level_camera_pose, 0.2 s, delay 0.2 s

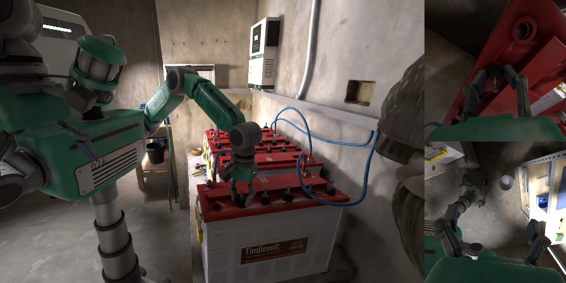R -239 146 250, 0 100 0, -35 0 -94, 116. L 90 387 520, -1 100 0, -83 0 56, 33. Base. Camera 765, 0 34 94, 100 1 0
R440536312500600500465500406116 L523597380499600500417500556033 B500500500

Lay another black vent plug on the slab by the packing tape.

L522591380499600500402499520000
